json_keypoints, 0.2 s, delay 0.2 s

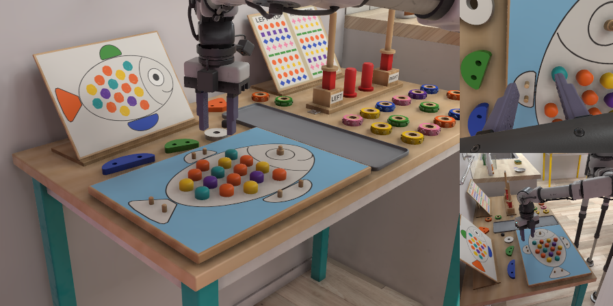R 708 -11 842, 0 0 -100, -100 -1 0, 47. Base. Camera 254 837 1200, 41 -82 -40, -89 -45 -1
{"arm": {"points": [707.8, -11.5, 962.5, 741.5, -11.0, 842.5, 674.5, -11.6, 842.5]}, "base": [0.0, 0.0, 0.000]}

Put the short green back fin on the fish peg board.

{"arm": {"points": [733.0, -18.7, 963.6, 760.7, 1.9, 843.9, 706.7, -37.7, 843.3]}}
